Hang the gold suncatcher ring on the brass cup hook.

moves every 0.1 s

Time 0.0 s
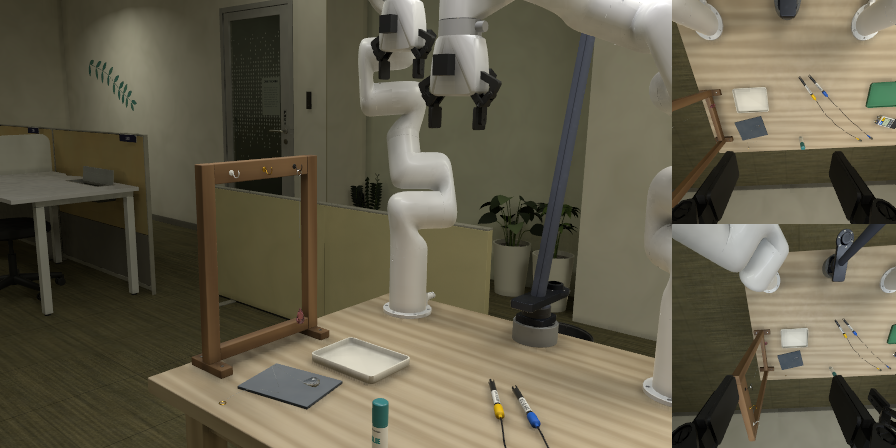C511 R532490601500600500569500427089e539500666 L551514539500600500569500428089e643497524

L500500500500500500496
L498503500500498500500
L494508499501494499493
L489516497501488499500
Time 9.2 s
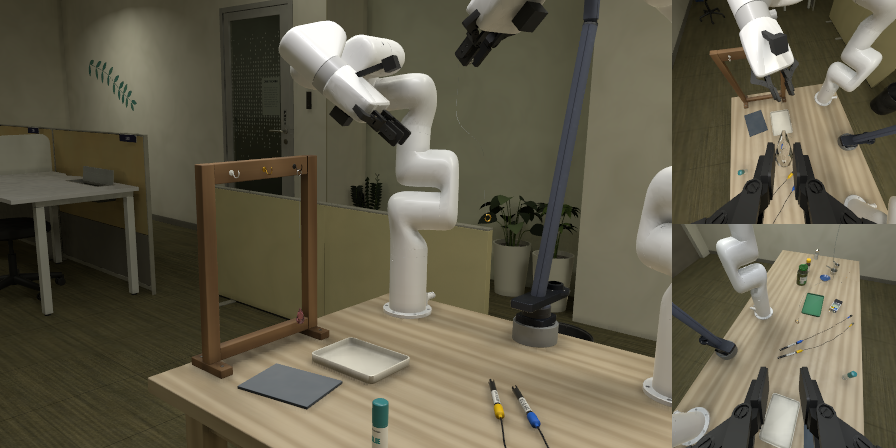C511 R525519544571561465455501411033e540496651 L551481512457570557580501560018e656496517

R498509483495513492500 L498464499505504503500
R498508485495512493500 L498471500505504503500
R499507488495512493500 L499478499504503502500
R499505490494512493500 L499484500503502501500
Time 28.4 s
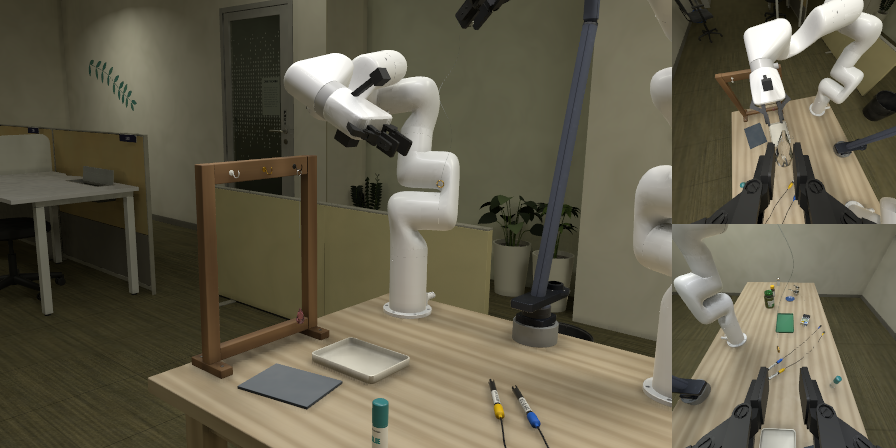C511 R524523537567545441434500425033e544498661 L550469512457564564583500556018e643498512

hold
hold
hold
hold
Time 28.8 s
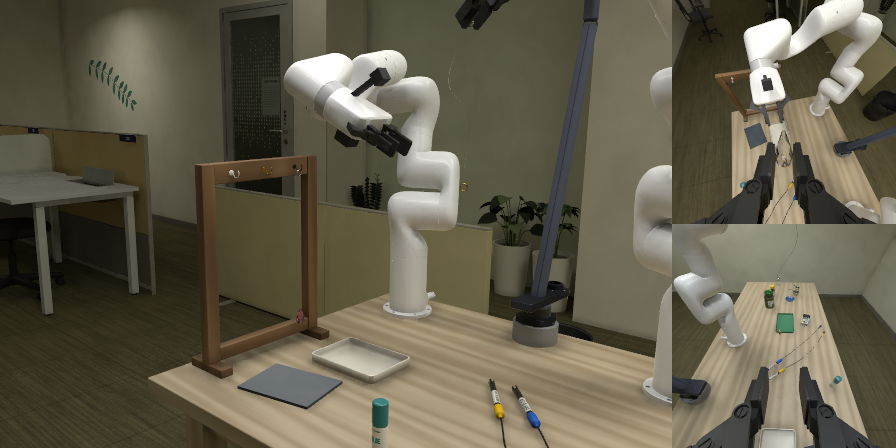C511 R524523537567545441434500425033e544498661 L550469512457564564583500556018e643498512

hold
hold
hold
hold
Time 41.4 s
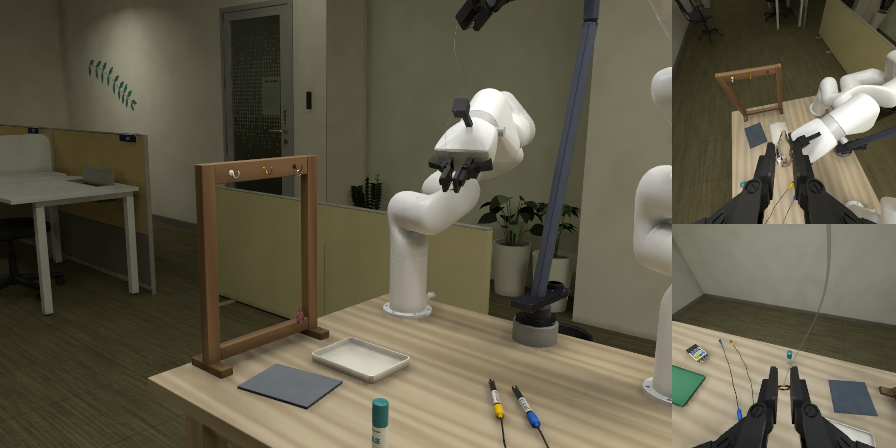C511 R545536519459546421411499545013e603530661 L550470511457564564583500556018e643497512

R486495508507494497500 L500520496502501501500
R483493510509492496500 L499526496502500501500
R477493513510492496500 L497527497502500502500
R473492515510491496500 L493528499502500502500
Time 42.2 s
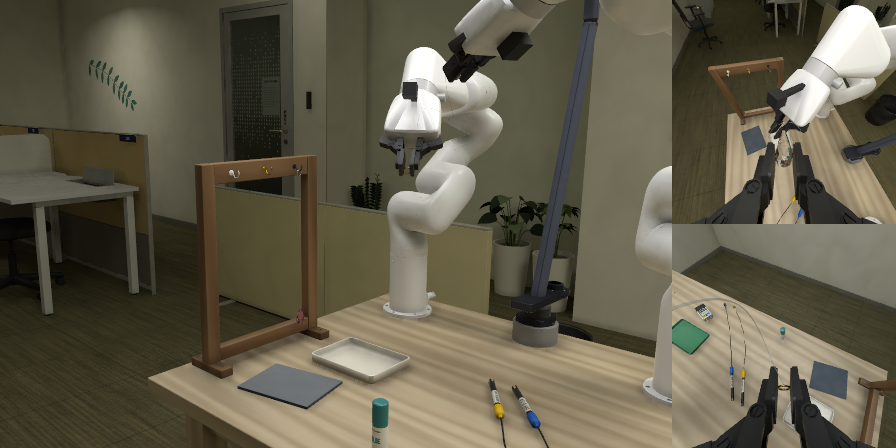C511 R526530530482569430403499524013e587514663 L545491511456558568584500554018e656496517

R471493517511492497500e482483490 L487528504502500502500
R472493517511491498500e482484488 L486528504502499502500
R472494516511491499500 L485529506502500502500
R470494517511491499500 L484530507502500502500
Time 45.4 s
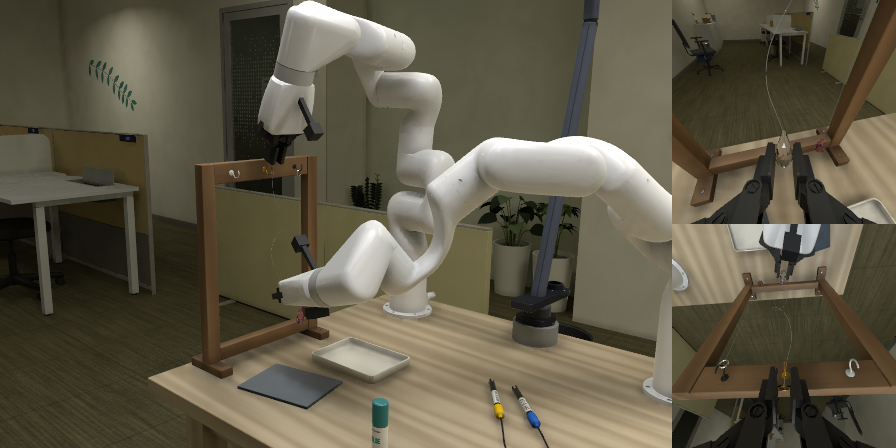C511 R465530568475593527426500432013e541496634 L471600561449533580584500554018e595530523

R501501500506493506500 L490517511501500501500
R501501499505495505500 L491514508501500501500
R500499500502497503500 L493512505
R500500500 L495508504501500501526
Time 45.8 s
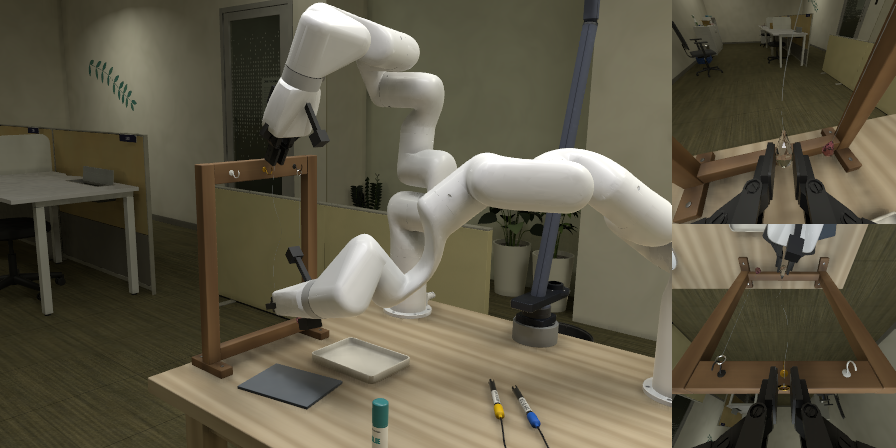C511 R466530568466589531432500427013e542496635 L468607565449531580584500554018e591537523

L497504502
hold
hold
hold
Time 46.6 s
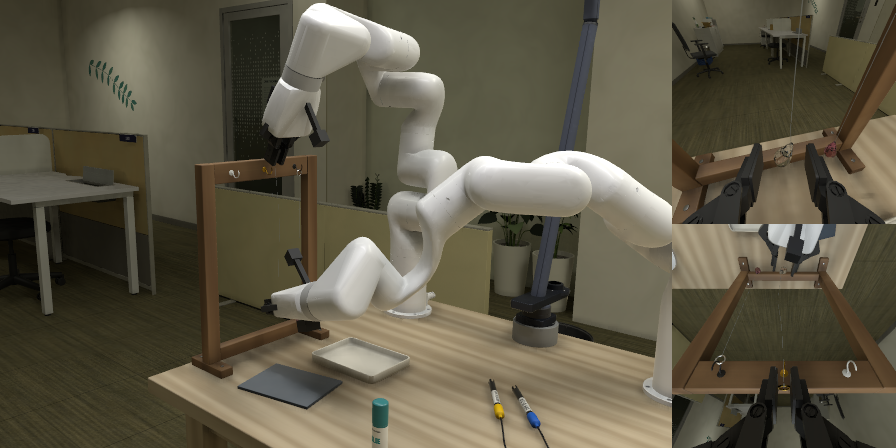C511 R466530568467589531432500427013e543496635 L467607566449531580584500554045e590538523

hold
hold
hold
hold
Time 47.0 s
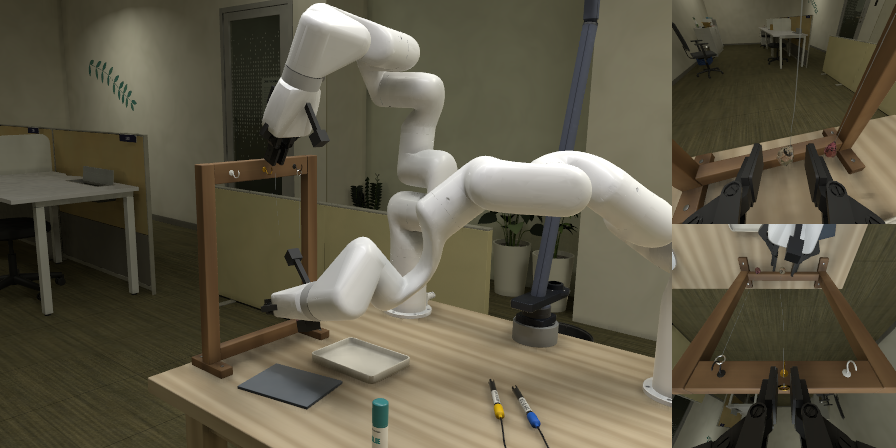C511 R466530568467589531432500427013e543496635 L467607565449531580584500554045e590538523

hold
hold
hold
hold
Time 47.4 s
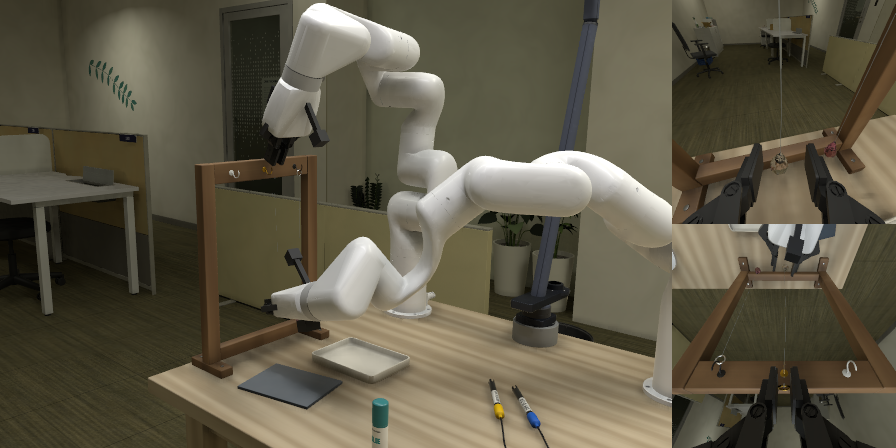C511 R466530568467589531432500427013e543496635 L467607565449531580584500554045e590538523

hold
hold
R499503501 L503498496500500500507
R499506501 L507496491500500499513
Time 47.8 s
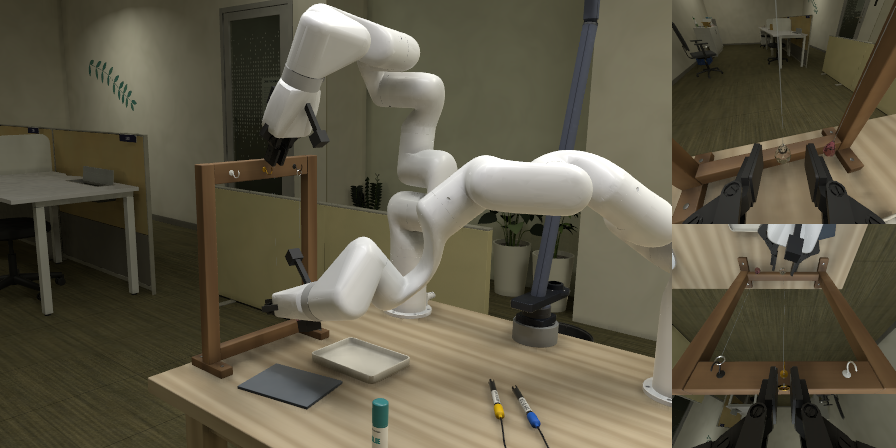C511 R465531568467589531432500427013e543496635 L468607565449531580584500554045e590538523

R498508502 L511493483
R498506502 L514492480500500500517
R498506502 L517492479
R499506501501500500500 L518492478500500500509
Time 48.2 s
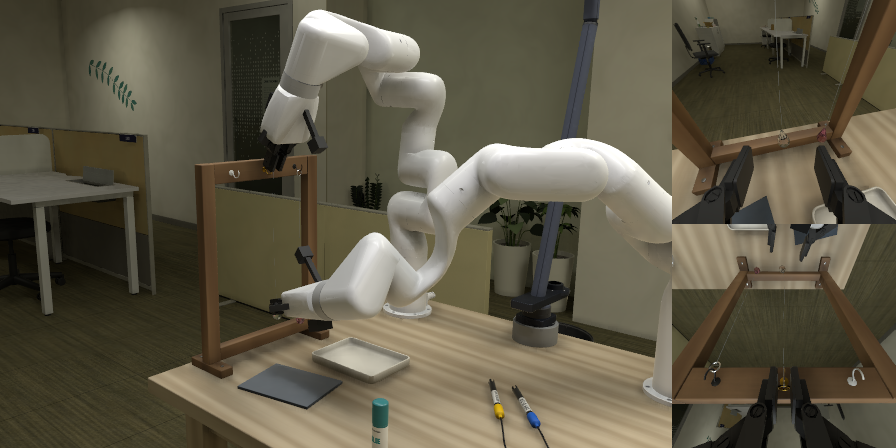C511 R465534568467589531432500427013e543496636 L474604557448531580584500554065e594531520

R500506500502500502500 L519491479
R501507499503500503500 L520492480500500500509
R501508499507500507500 L520492480
R500507500510500511500 L521492482500501500509
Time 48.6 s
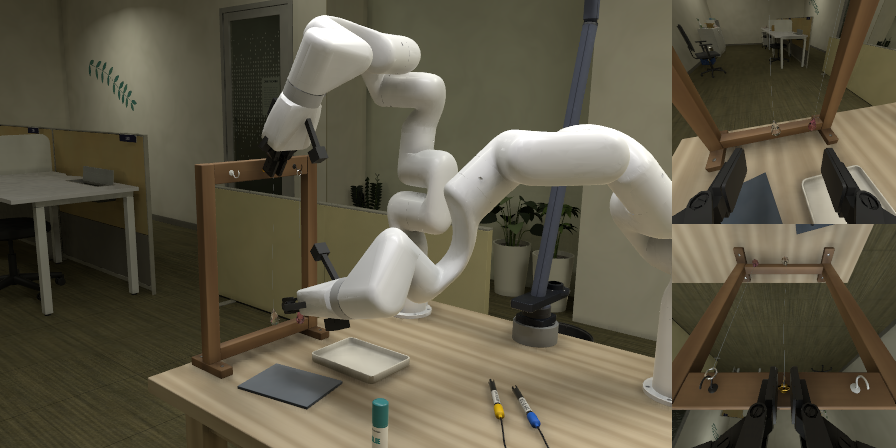C511 R465536568461585537431500427013e544496635 L482600549448531580584500555077e599524517

R501507500513500513500 L521493481e513485497
R500506500513500515500 L522492482500501499510
R499505500514500515500 L522493483
R499504501514500515500 L522493483
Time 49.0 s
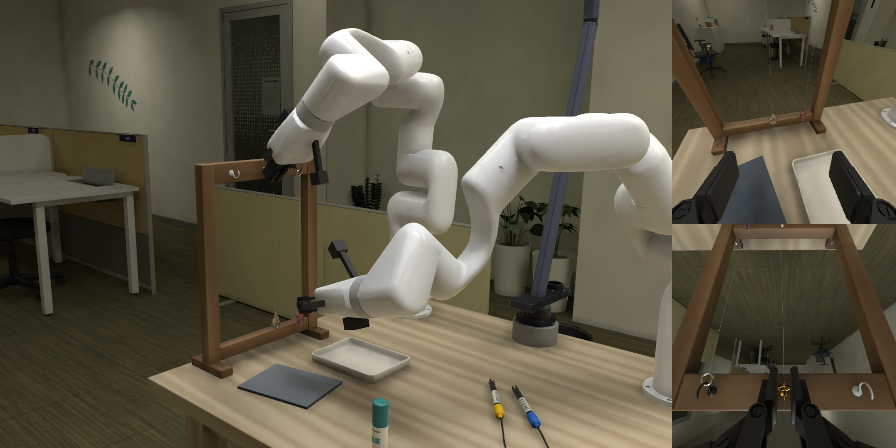C511 R464538569448570549431500427013e543496633 L489598542449531580584500554089e605518515

R499504501514500515500 L521494484
R499503502514500516500 L519494487
R498503501515500515500 L516495490
R499502500514500515500 L513496492
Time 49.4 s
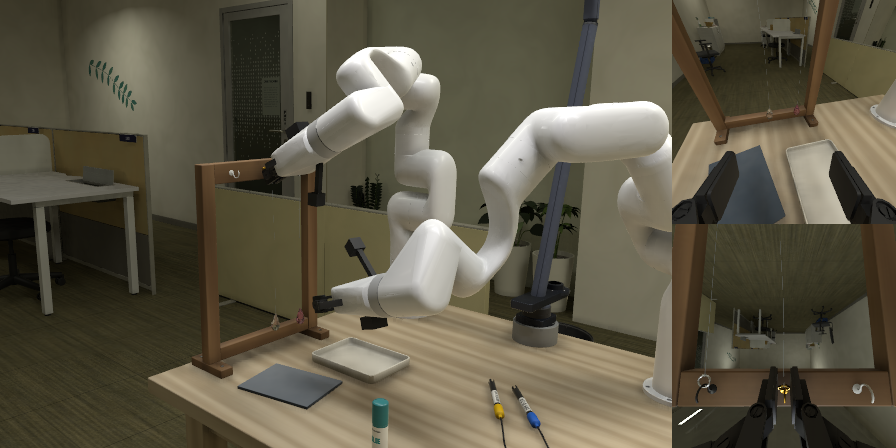C511 R464540569435545561431500427013e540497629 L498595536449531580584500554089e610513514

R499502501513500514500 L510497494
R499501501511500512500 L507498496
R500501500507500507500
R499501500503500503500 L501500498
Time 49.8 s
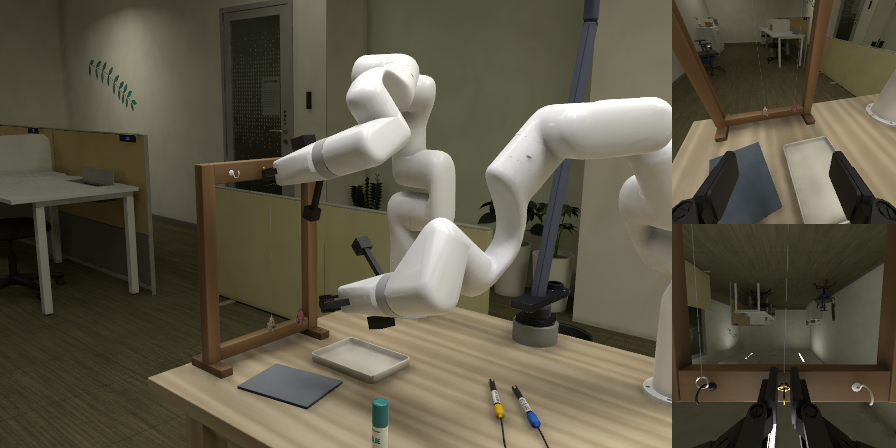C511 R463540570430527566431500427013e537498625 L500595535449531580584499554089e612512513

hold
hold
hold
hold
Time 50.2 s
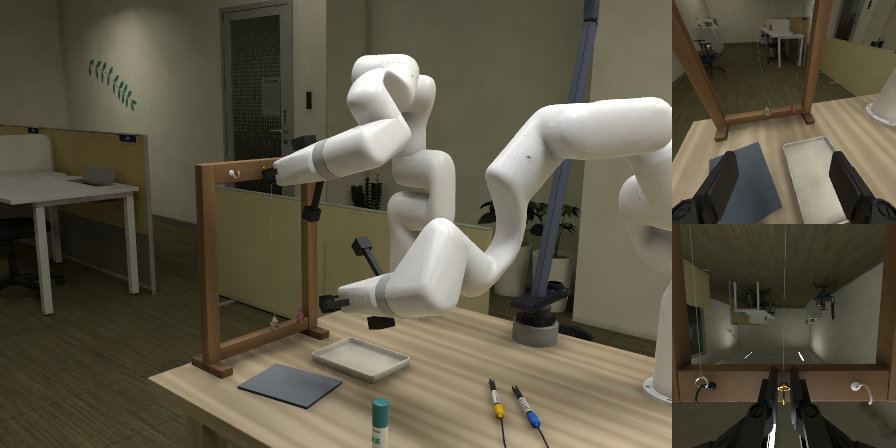C511 R464540569430527566432500427013e537498625 L500595535449531580584499554089e612512513

hold
hold
hold
hold
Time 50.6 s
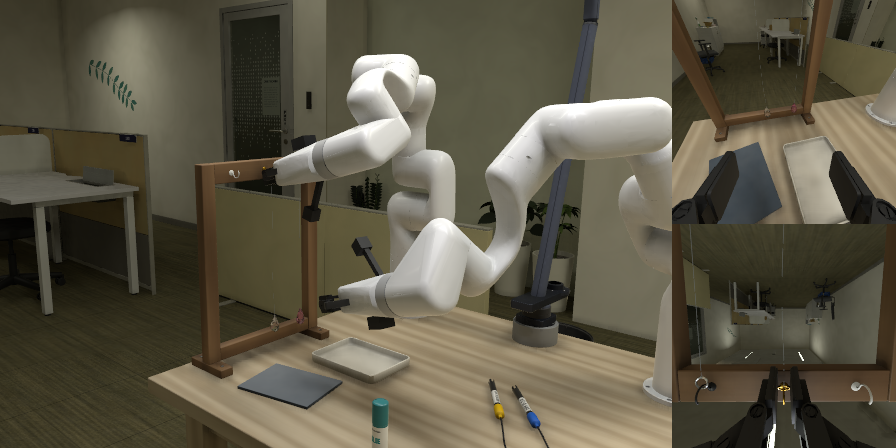C511 R463540569430527566432500427013e537498625 L500595535449531580584499554089e612512513

hold
hold
hold
hold
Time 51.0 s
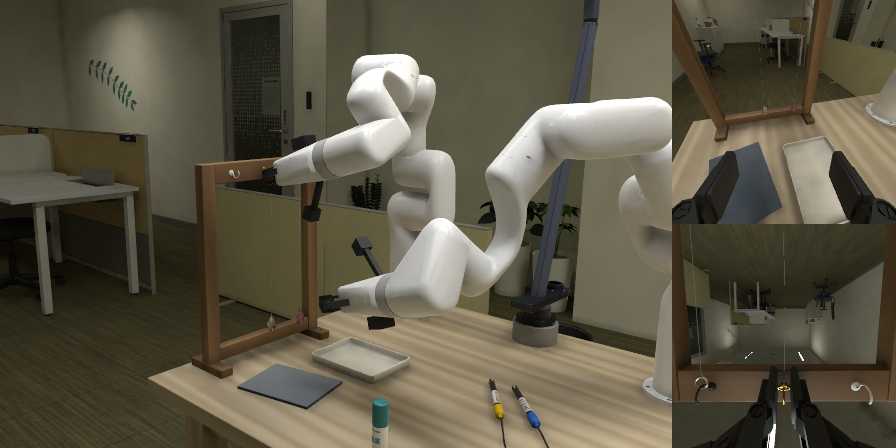C511 R463540569430527566432500427013e537498625 L500595535449531580584499554089e612512513

R500500500500500500517
hold
hold
hold
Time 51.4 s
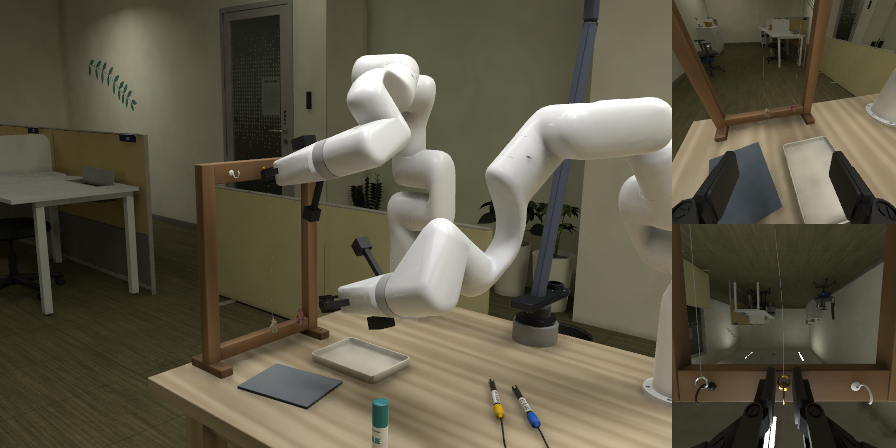C511 R463540569430527566432500427022e537498625 L500595535449531580584499554089e612512513

hold
hold
R501499499500500500520
R505498496
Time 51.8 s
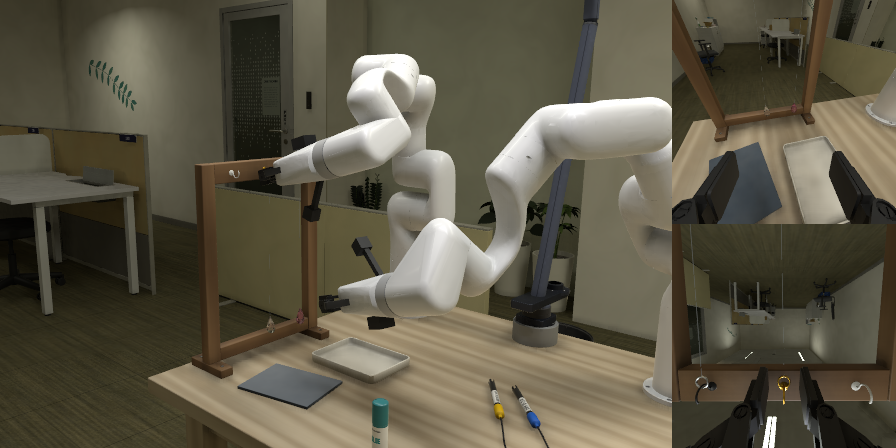C511 R464540569430527566431500427037e537498625 L500595535449531580584499554089e612512513

R510496492500500499536
R515494487
R519491483500500500540
R525487477
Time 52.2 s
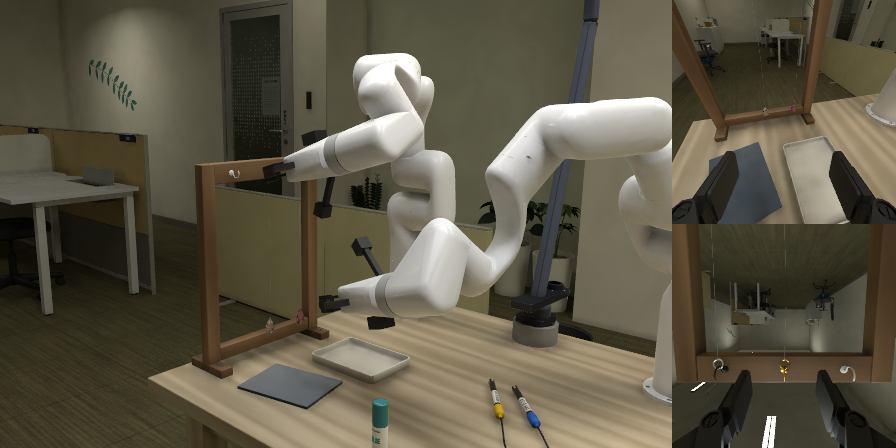C511 R470537564430528565432500427071e536498622 L500595535449531580584499554089e612512513

R528483474
R529481473
R529481473
R525482477
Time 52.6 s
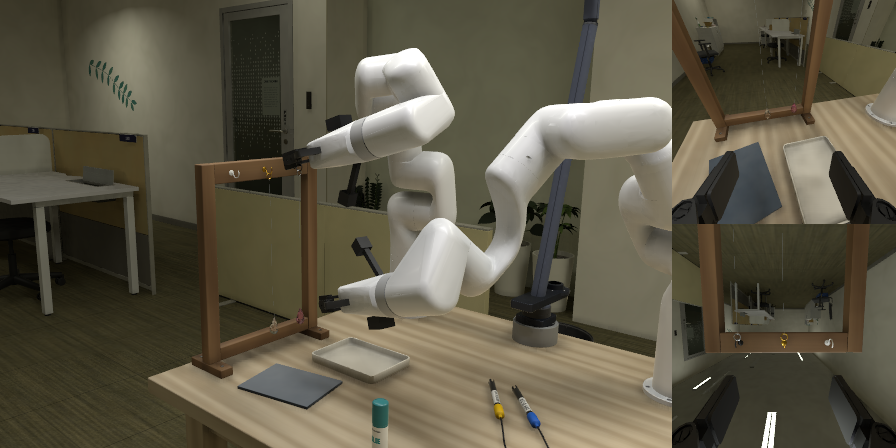C511 R482530553430528565432500427089e534501613 L500595535449531580584499554089e612512513

R520485481e495511478
R515488486
R510493490
R505496495
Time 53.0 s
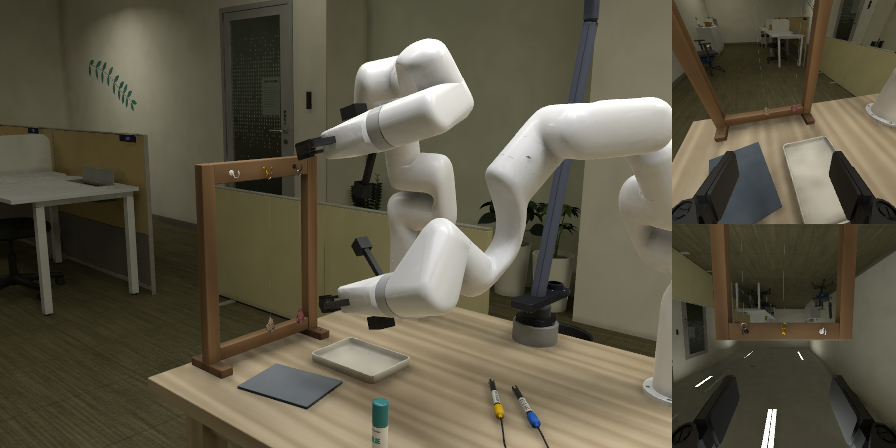C511 R487525547430528565432500427089e533505606 L500595535449531580584499554089e612512513

R502499498
hold
hold
hold
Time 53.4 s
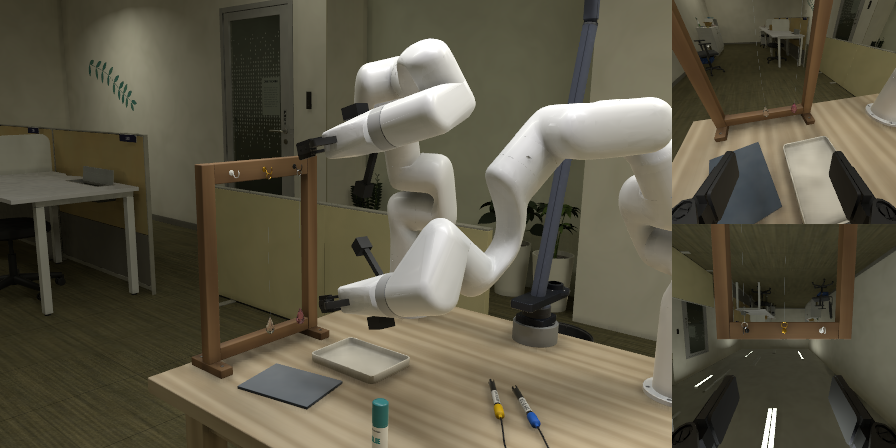C511 R487525547430528566432500427089e533505606 L500595535449531580584499554089e612512513

hold
hold
hold
hold
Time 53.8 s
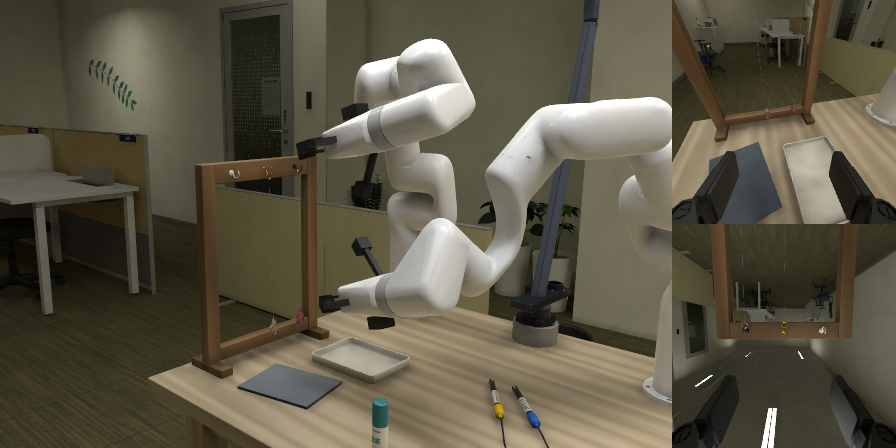C511 R487525547430528566432500427089e533505606 L500595535449531580584499554089e612512513

hold
hold
hold
hold
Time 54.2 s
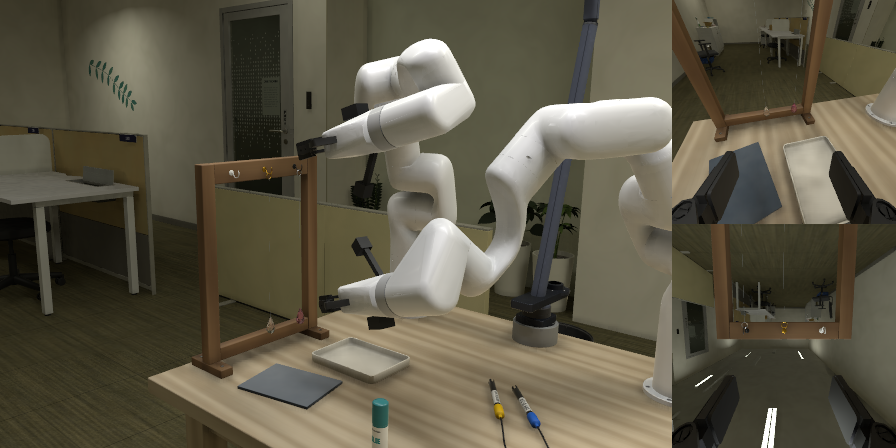C511 R487525547430528566432500427089e533505606 L500595535449531580584499554089e612512513

hold
hold
hold
hold
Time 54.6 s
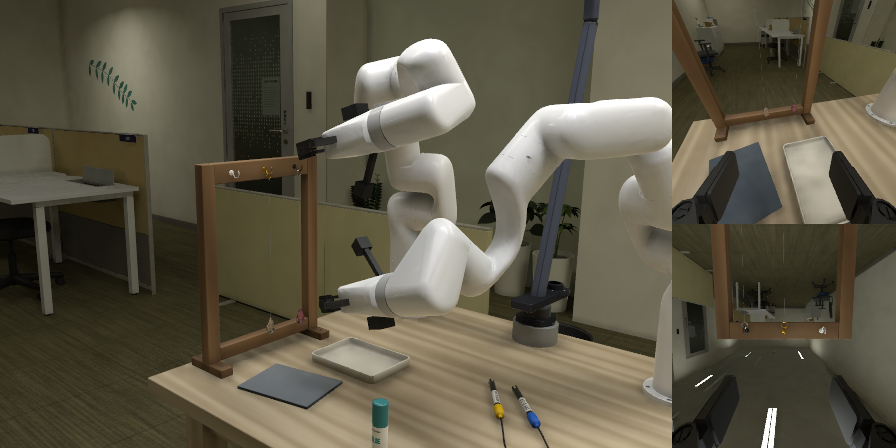C511 R487525547430528566432500427089e533505606 L500595535449531580584499554089e612512513

hold
hold
hold
hold
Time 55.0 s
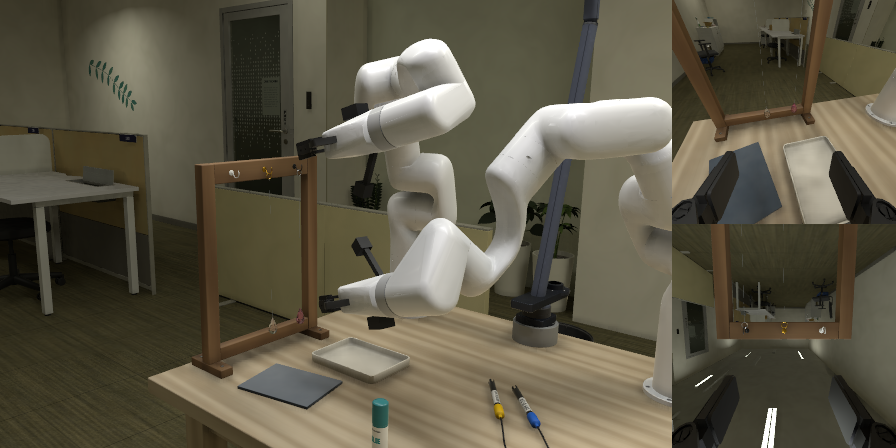C511 R487525547430528566432500427089e533505606 L500595535449531580584499554089e612512513

hold
hold
hold
hold
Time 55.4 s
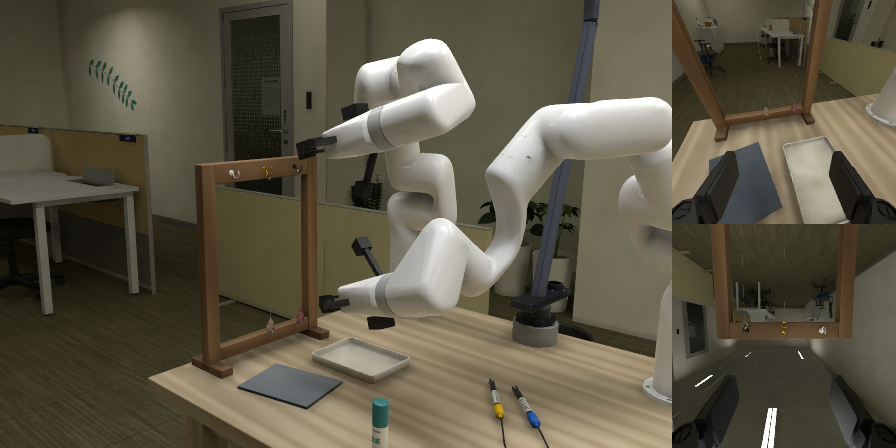C511 R487525547430528566432500427089e533505606 L500595535449531580584499554089e612512513

hold
hold
hold
hold
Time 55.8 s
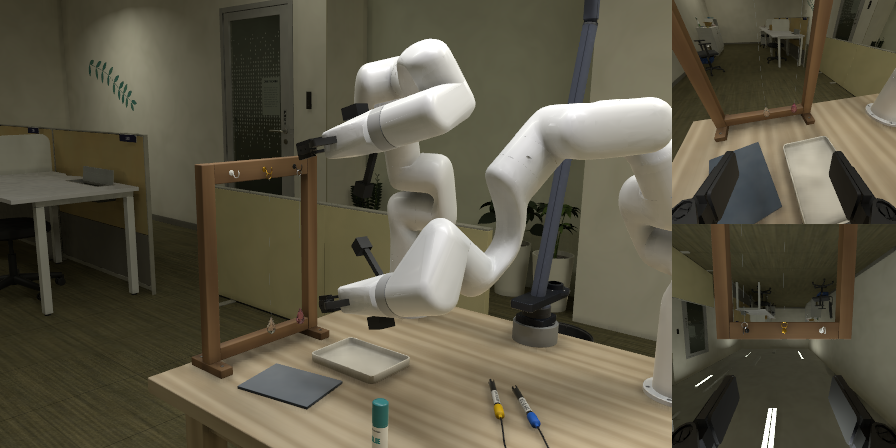C511 R487525547430528566432500427089e533505606 L500595535449531580584499554089e612512513

hold
hold
hold
hold
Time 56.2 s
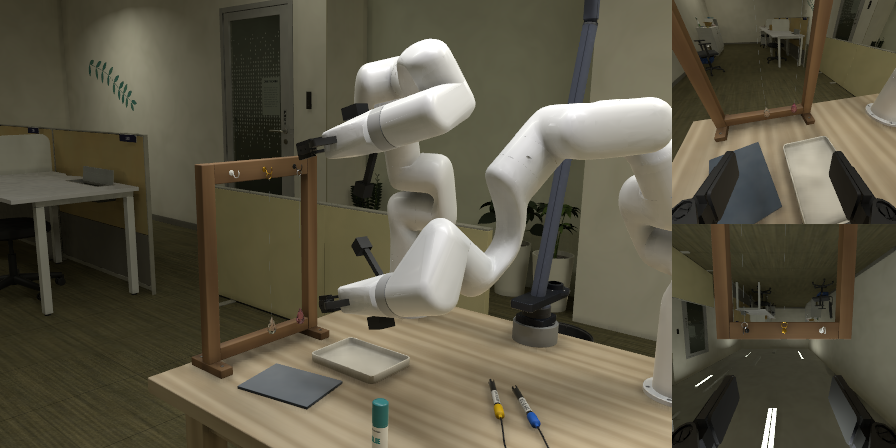C511 R487525547430528566432500427089e533505606 L500595535449531580584499554089e612512513

done
